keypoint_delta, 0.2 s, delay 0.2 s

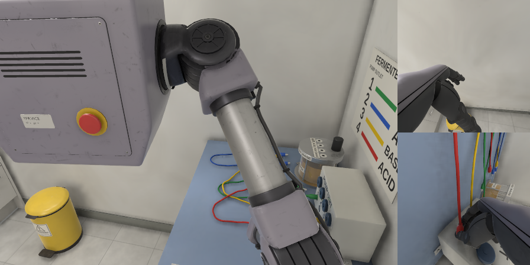R 326 658 523, 79 52 -33, 20 30 93, 6, tips 15 38 124, 22 61 125, 5 57 125, -12 43 56, -28 40 51. L -395 424 1030, 4 100 7, 29 5 -95, 96, tips 15 12 123, 26 -105 124, 5 -106 125, -16 -106 122, -40 -102 103. Base. Camera 713, -2 50 86, 100 4 0

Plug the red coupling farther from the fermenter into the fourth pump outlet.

R506502497501500503498496491t503525489i498480492m500490495r500500500l500500500 L502501499500499500500500500 B500500500
